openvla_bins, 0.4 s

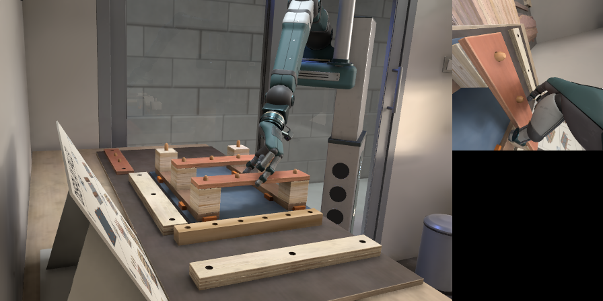R 67 63 1026, -59 81 1, 29 23 -93, 48, tips 15 4 124, 15 90 126, 6 44 69. Base. Camera 414, 5 -97 -24

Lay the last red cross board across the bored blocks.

118 98 132 129 138 127 125 128 129 128 128 128 128 128 128 130 128 128 128
